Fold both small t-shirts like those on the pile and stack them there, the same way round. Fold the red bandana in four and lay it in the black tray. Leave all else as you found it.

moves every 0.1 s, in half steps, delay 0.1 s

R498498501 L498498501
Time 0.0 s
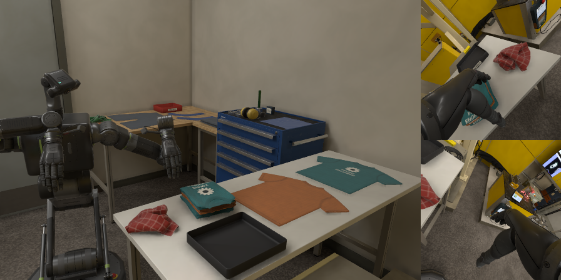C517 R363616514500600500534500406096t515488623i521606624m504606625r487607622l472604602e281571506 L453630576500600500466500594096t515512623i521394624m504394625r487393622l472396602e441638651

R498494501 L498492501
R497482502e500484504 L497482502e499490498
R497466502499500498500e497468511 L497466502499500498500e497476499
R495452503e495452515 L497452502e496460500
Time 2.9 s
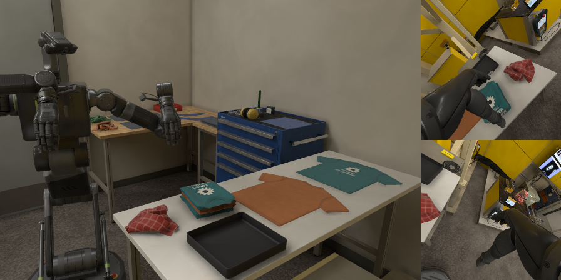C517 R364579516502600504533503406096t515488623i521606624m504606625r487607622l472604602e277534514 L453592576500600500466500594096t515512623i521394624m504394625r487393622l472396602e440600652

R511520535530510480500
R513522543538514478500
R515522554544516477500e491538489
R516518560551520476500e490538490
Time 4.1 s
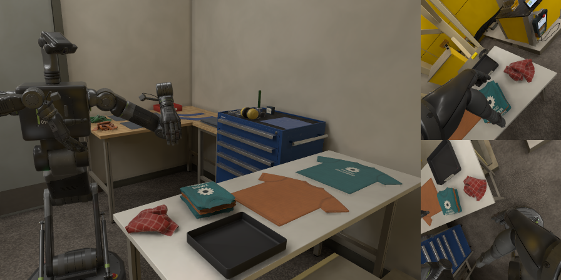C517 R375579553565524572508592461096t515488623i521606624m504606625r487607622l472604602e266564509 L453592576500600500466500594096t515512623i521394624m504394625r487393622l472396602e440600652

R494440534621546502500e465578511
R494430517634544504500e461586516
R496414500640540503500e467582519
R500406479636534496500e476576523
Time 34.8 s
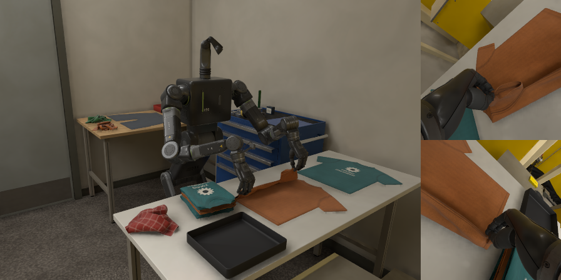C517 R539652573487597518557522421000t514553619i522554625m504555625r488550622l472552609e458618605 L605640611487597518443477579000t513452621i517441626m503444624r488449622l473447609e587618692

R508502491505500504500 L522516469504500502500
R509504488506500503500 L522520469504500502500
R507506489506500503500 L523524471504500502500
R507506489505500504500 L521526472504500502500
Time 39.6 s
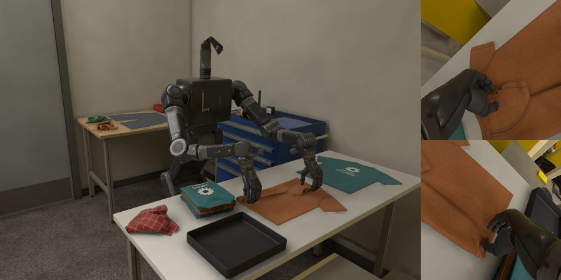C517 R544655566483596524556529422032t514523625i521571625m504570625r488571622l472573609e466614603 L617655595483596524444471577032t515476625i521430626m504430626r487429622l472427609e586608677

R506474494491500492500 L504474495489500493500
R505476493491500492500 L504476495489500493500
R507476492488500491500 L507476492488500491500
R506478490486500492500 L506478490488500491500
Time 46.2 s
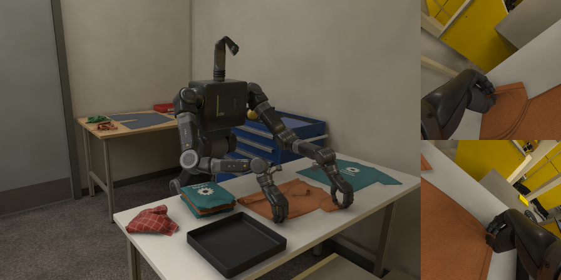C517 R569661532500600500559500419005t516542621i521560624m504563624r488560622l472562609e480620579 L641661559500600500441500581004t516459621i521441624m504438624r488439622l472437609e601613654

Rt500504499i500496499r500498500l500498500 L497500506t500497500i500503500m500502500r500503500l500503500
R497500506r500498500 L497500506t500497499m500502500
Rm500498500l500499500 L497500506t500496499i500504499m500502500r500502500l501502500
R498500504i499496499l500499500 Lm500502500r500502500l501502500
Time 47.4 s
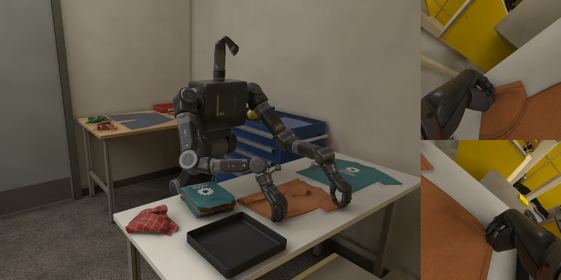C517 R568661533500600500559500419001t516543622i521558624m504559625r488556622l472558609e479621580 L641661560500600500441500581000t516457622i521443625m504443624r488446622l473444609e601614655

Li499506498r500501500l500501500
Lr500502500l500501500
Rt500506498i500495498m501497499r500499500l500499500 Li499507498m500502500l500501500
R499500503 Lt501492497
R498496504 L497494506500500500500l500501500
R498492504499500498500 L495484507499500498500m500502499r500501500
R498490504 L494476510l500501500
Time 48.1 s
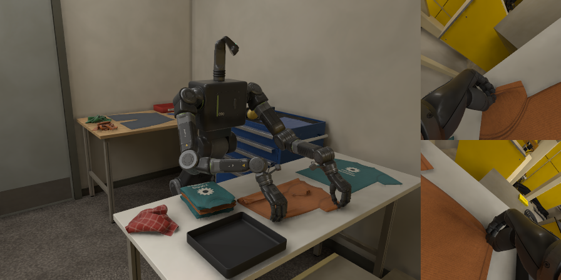C517 R568661533500600500559500419000t516543622i521558624m504558625r488555622l472557609e479621580 L641660561500600500441501581000t516457622i520444625m504445624r488448622l472446609e601615656

R496488505496500498500 L494470510496500498500
R496488505 L493468511
R495486507496500498500i499496499 L491468512496500498500
R495486507496500498500 L487466514496500498500e514504520
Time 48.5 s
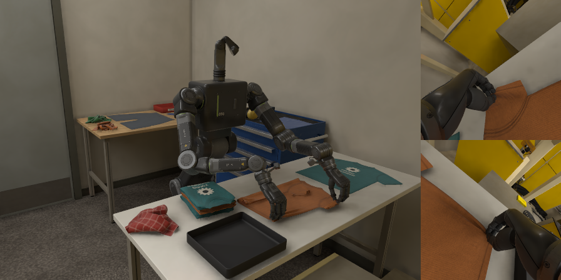C517 R568659534502600498559498419000t515546621i521556624m505556624r488555622l472557609e478621580 L640655562502600498441503581000t516458622i520444625m504445624r488449622l472446609e602616658

R493486508496500498500 L487466517496500498500
R493486508496500498500t501503499i500496499r500499500 L484466521496500498500
R493486508495500496500l500499500 L483466523496500498500
R492486509495500496500t500492503i500502501m499501501r500498500l500497500 L481464527496500498500
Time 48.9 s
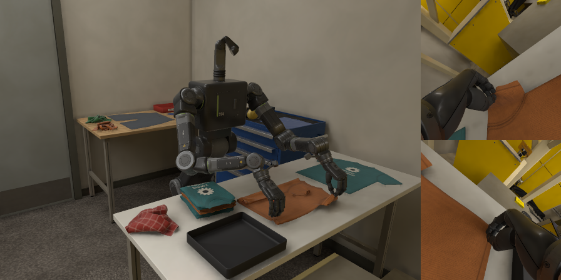C517 R567657535504600495559494419000t515546621i521555624m505556624r488554622l472556609e475622581 L637648566504600495441507580000t516457622i520444625m504445624r488449622l472446609e604619664

R493486511495500496500t500495503i500499501m499498501r500495500l500495500 L479464528496502498500
R491486512496500498500t500496503i500498501r500497500l501497500 L477468532496500498500
R490486515494500497500t500501501i500496500m500496500l501499500 L476470535495500496500
R488488516t500503501i500495500m500496500 L473472537495500496500
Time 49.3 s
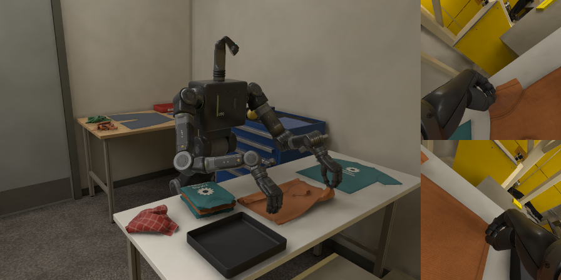C517 R565654537506599492559490420000t515541624i521554625m504554625r488550622l473552609e472623582 L632642572506599492441510580000t516457622i520443625m504445624r488449622l472446609e604622670

R490492515496500498500t501504499i500497499m500499500 L474474536496500498500
R493494508t501510497i499494498m501498499 L485484522497500499500
Rt501511496i499493498m501497499 L493494508
Rt501504499i500497499m500499500
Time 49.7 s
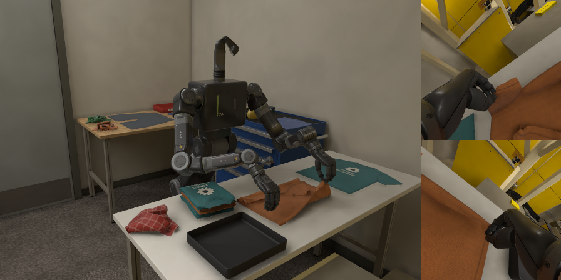C517 R564653539507599490559487420000t514544624i521553626m504552625r488550622l473553609e470624582 L629639576508599489442513580000t516457622i520443625m504445624r488449622l472446609e603624674

Rt501503499
hold
L499496503
hold
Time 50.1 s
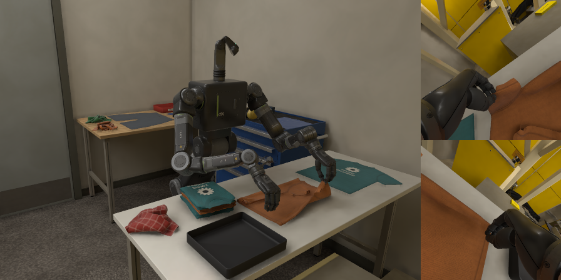C517 R564653539507599490559488420000t515543624i521553626m504552625r488550622l473553609e470624582 L629639576507599490442513580000t516457622i520443625m504445624r488449622l472446609e603624674

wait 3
Rt501503499
hold
hold
R500498500t501501499i500498499r500502500l500501500
R502498499t500499500i500501500m500502500r500503500l500503500
R503496498501500502500t500494500i500505500m500506500r500507500l500505500
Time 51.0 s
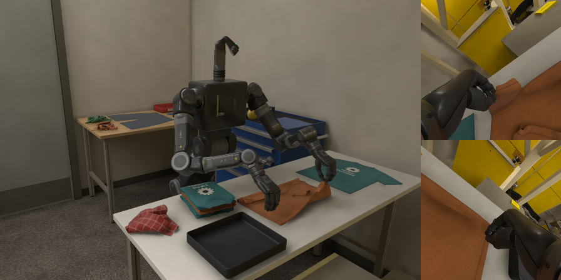C517 R564653539507599490558488420000t515542624i521553625m504552625r488552622l473554609e471624582 L629639576507599490442513580000t516457622i520443625m504445624r488449622l472446609e603624674

R505496497503500501500t500497500i500502500m500503500r500504500
R506496494503500501500t500493500i500505500m500506500r500506500l500506500
R506498494503500501500t500497500i500502500m500502500r500502500l500504500
R506498494504500502500t501494500i500506500m500506500r500505500l500506500
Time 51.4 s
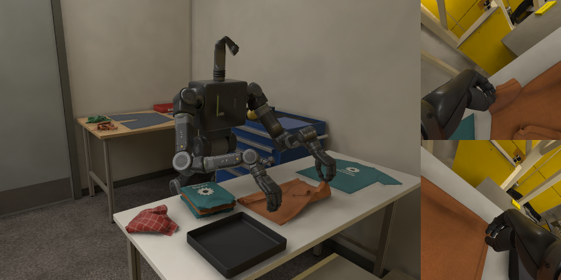C517 R565653537506599492559490420007t514536624i521558625m504558625r488558622l473560609e472623581 L629639576507599490442513580000t516457622i520443625m504445624r488449622l472446609e603624674

R506498494t501497500i500503500m500502500r500502500l500503500
R508498491501500502500t500494500i500505500m500505500r500506500l500505500
R509498492501500502500t500497500i500502500m500502500r500503500l500502500
R509498492504500502500t500495500i500505500m500506500r500506500l500505500
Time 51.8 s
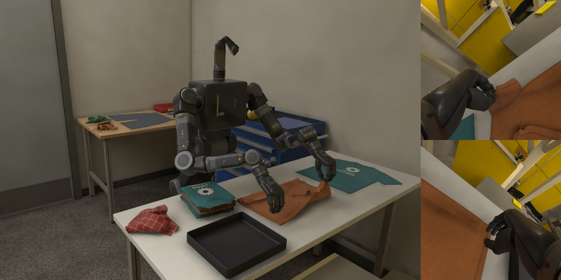C517 R567653536505600493559492420017t515530624i521563625m504563625r488564622l473565609e475622580 L629639576507599490442513580000t516457622i520443625m504445624r488449622l472446609e603624674

R509500492504500502500t500498500i500503500m500503500r500502500l500502500
R510500490504500502500t500495500i500506500m500505500r500505500l500505500
R508500491t500497500i500502500m500502500r500502500l500503500
R508500491503500501500t500494500i500505500m500505500r500505500l500506500
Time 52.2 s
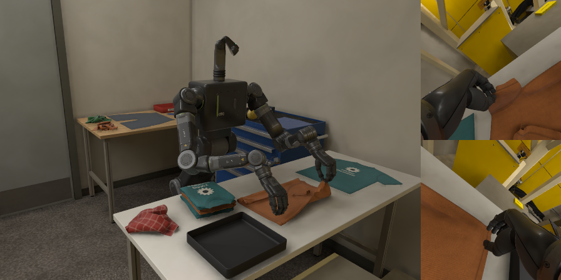C517 R569654534503600496559495419027t515526624i521568625m504568625r488568622l473570609e479621579 L629639576507599490442513580000t516457622i520443625m504445624r488449622l472446609e603624674

R508498491503500501500t500497500i500502500m500503500r500502500l500503500
R510502490504500502500t500495500i500505500m500505500r500505500l500505500
R510506490504500502500t500498500i500502500m500502500r500503500l500502500
R511514491504500502500t500496500i500504500m500504500r500504500l500504500
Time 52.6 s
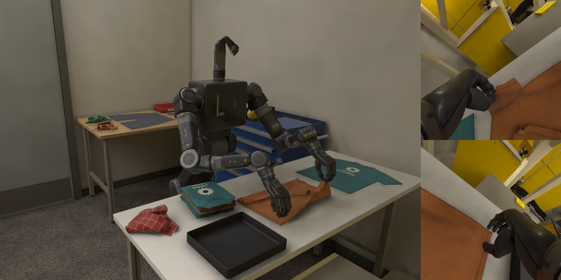C517 R571655532502600499559498419036t515521624i521572625m504572625r488573622l472575609e482619578 L629639576507599490442513580000t516457622i520443625m504445624r488449622l472446609e603624674

R508518493502500503500r500503500
R503528498
R500534500
R498528501
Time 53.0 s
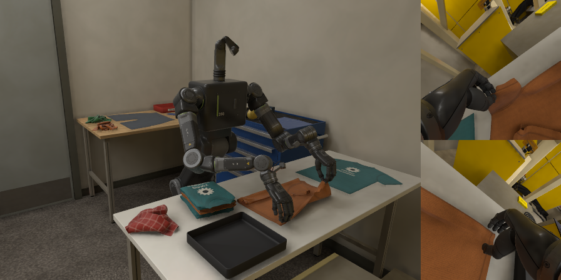C517 R572660531500600500559500419041t515519624i522575625m504575625r488576622l472578609e484619579 L629639576507599490442513580000t516457622i520443625m504445624r488449622l472446609e603624674

hold
hold
Rt501500501
hold
hold
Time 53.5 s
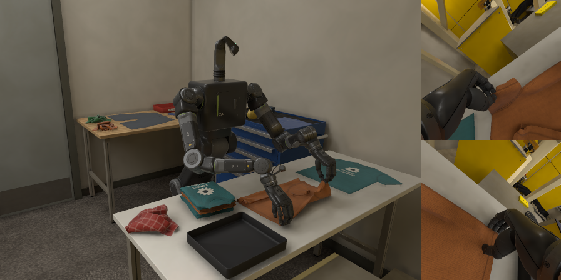C517 R572661531500600500559500419042t514518624i522575625m504575625r488576622l472578609e484619579 L629639576507599490442513580000t516457622i520443625m504445624r488449622l472446609e604624674

R496504505t501502500i499498500m500499500r500498500
R494504506t501506499i499497499r500494500l500494500
R492504507t502519496i499491498m500496499
R492502507t503530491i500485496m500493498r500496500
R494502506t504531489i500484496m501491498r500497500l500497500
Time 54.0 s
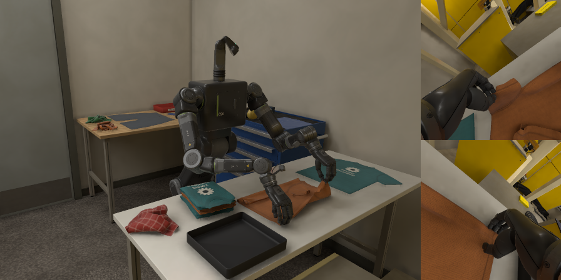C517 R572662531500600500559500419025t515530622i520568624m504572624r488571622l472572609e484620580 L629639576507599489442513580000t516457622i520443625m504445624r488449622l472446609e603624674

R494500506t502521492i500487497m501492499r500496500l500496500
R494498506i500490498m500493499r500495500l500495500
R495498507i499488497m500494499r500495500l500494500
R495498507t501509497m500494500r500495500l500495500
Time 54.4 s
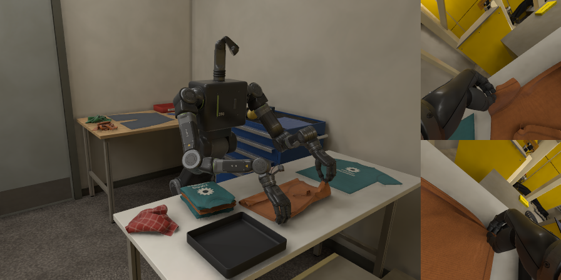C517 R571662532500600500559500419000t517547618i521562624m504564623r488565622l472567610e482620580 L629639576507599489442513580000t516457622i520443625m504445624r488449622l472446609e603624674

R495500507r500495500l500495500
R494500506t501509497i500488497m500495499r500496500
R494500506t501511495i500486496m500494498r500497500l500497500
R494500506t501512495r500497500l500497500
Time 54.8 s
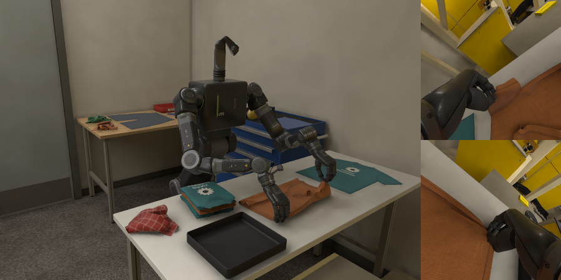C517 R570662533500600499559500419000t517547619i520561625m504562624r488560622l472562610e482621581 L629639576507599489442513580000t516457622i520443625m504445624r488449622l472446609e603624674

R495500507t502515493i500484494m500493498
R495502507t502517492i499483494m500492498r500498500
R494502506t502518491i499482493m500492497l501499500
R494502506i499481493m501492497r500498500l501498500
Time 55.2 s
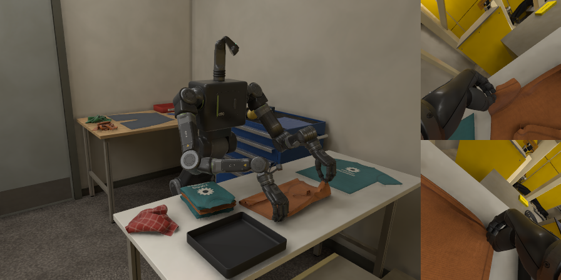C517 R570661534500600499559499419000t517547619i520561625m504560625r488557622l472559610e481621581 L629639576507599490442513580000t516457622i520443625m504445624r488449622l472446609e603624674

R494502506t502519490m501492496
Ri499480492r500498500
Rm500491497l500499500
hold
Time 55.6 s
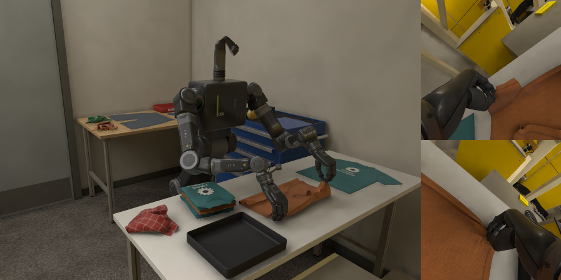C517 R569661535500600499559499419000t517547620i520561625m504559625r488555622l473557610e480622581 L629639576507599489442513580000t516457622i520443625m504445624r488449622l472446609e603624674

R497502502
Rt502520490i500479492m501491496l500499500
Rr500499500
Rt502520489
Rt502521489i499478492r500499500l500499500
hold
Rm500490496r500499500
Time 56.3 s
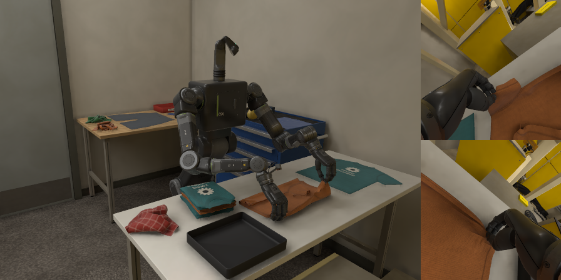C517 R569661535500600499559499419000t518548620i524560626m504559625r488553622l473555610e480622581 L629639576507599490442513580000t516457622i520443625m504445624r488449622l472446609e603624674

Rt501522488i495478491l500499500
Ri495479491r500499500
Ri497478491r500499500
Rl500499500
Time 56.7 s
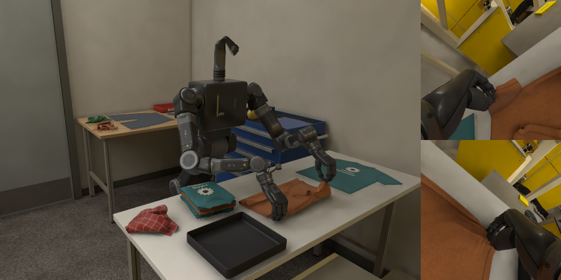C517 R569661535500600499559499419000t515548620i520561626m503558625r488553622l472554610e480622581 L629639576507599489442513580000t516457622i520443625m504445624r488449622l472446609e603624674

hold
Rm501490495
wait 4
R497498502500502500500 L493494508499500498500
R497494502499502498500 L487492514
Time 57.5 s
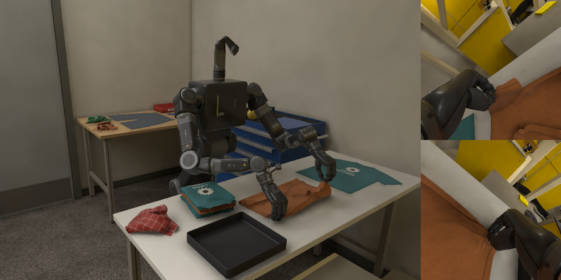C517 R569661535500600499559499419000t514548620i516561626m503558625r488552622l472554610e480622581 L629639576507599489442513580000t516457622i520443625m504445624r488449622l472446609e603624674

R497490502496500498500 L484490521496500498500i500508497
R497486502494500497500 L482490522
R498484504493500495500 L482490524496500498500
R496484505494500494500 L482492524
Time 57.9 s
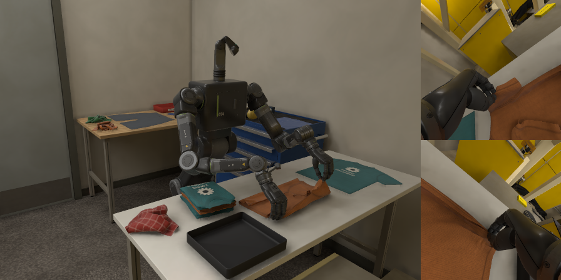C517 R569660535502600497559496419000t514548620i516561626m503558625r488552622l472554610e478622582 L626637580509599488442515580000t516458622i521444625m504445624r488449622l472446609e603626678

R496484505494500494500 L481494527496500498500
R496486505493500495500 L478496526496500498500
R496486505493500495500 L477498529496500498500
R496488505493500495500 L477500529496500498500
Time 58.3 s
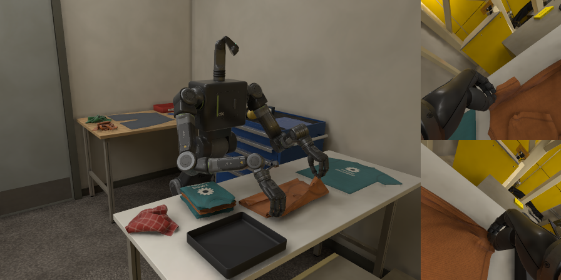C517 R568657536506600492558490419000t514548620i516561626m503558625r488552622l472554610e476623582 L623636585511598485442518579000t516458622i521444625m504445624r488449622l472446609e601628684

R496486505492500493500 L478502531495500496500
R494490510492500493500 L476506530495500496500
R493490511492500493500 L475510533495500496500
R491490512493500495500 L475512533496500498500
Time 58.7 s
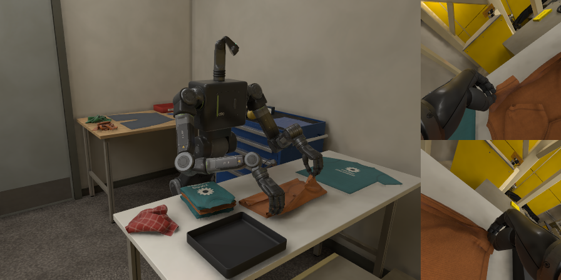C517 R568655537510599487558483420000t514548620i516561626m503558625r488552622l472554610e473625584 L618638591513598482443522579000t516457622i521444625m504445624r488449622l472446609e598631691

R489490513492500493500e477504504 L477514532496500498500
R487490514492500493500 L476516530496500498500
R487494514492500493500 L476518530495500496500
R488496516493500495500 L477518529495500496500
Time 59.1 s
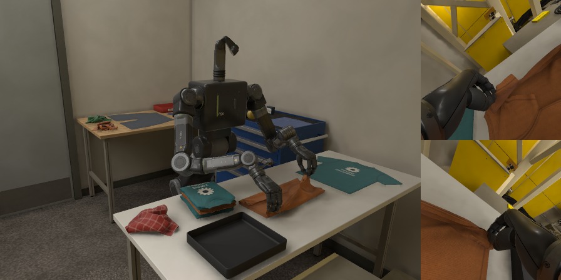C517 R566653539514597481557476421000t514548620i516561626m503558625r488552622l472554610e468626585 L614641597515597479443526578000t516457622i521444625m504445624r488449622l472446609e595633699

R488498516493500495500 L479520528
R487500514493500495500 L480520525496500498500
R486502515492500493500 L479524524496500498500
R487504517492500493500 L481524523496500498500
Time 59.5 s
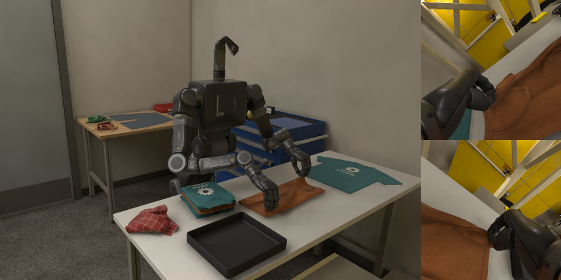C517 R564653542518595476556470423000t514548620i516561626m503558625r488552622l472554610e464628588 L610645602517596476444529577000t516457622i521444625m504445624r488449622l472446609e591635707

R488506516492500493500 L484524521496500498500
R488506516493500495500 L485524518496500498500
R487508514494500497500 L486526515
R489508513494500497500 L487526514499500498500e490498527
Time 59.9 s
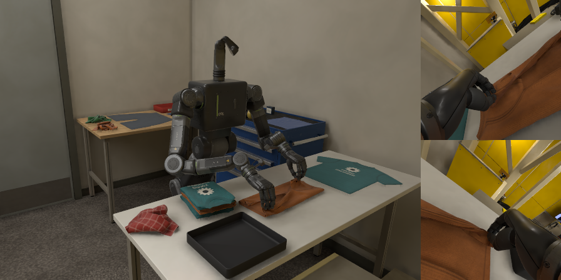C517 R561654545522593471555464425000t514548620i516561626m503558625r488552622l472554610e460630592 L607650606519595474444532576000t516457622i521444625m504445624r488449622l472446609e587635713

R490512510495500496500 L491522512499500498500
R492514509495500496500 L493522508499500498500
R492516509495500496500 L495522507497500499500
R493512508 L494520506
